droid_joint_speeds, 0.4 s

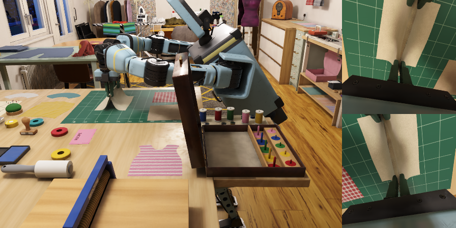R joints 137 -3 -92 48 100 -97 -32, 617 13 73, 0 -1 -100, 99 -12 0, 7. L joints 133 21 -86 65 95 -100 -51, 632 144 73, 0 -2 -100, -99 12 0, 6. Torso joints 295. Base. Camera 384 1463 523, -3 -92 -40, -100 5 -3

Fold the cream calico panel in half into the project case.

[0.10, -0.06, 0.06, -0.15, 0.02, -0.12, -0.07, 0.94, 0.14, -0.04, -0.03, -0.11, 0.10, -0.08, -0.05, 0.94, 0.001, 0.000, 0.000, 0.000]
